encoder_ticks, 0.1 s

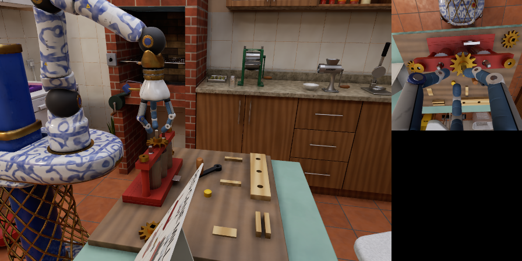R joints 71 11 66 114 -12 62 -56, 422 -65 222, 1 0 -100, 54 84 0, 32, tips 0 -24 145, 21 12 146, -20 12 146. Torso joints 525. Base. Camera 688 -783 496, -18 92 -35, 98 20 1
2851,2175,2804,3343,1914,2752,1407,32,0,-24,145,21,12,146,-20,12,146,525,0,0,2048

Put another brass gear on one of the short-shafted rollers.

2849,2220,2754,3273,1879,2793,1412,47,0,-31,146,28,16,147,-26,15,147,525,0,0,2048
